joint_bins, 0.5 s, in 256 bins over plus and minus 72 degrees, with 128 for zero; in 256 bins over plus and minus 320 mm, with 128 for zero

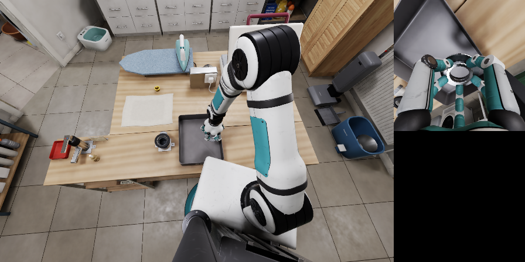R joints -35 43 124 -2 13 -160, 386 227 148, 0 -1 -100, -96 -29 0, 50, tips 0 -33 147, 33 -11 146, 20 27 147, -19 26 146, -31 -10 146. Torso joints 885. Base. Head 17 65. Camera 0 206 1008, 40 12 -91, 29 -96 0

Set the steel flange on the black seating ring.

101 133 113 129 137 126 58 128 128 128 128 128 128 128 128 128 128 128 128 128 128 128 128 128 128 128 128 128
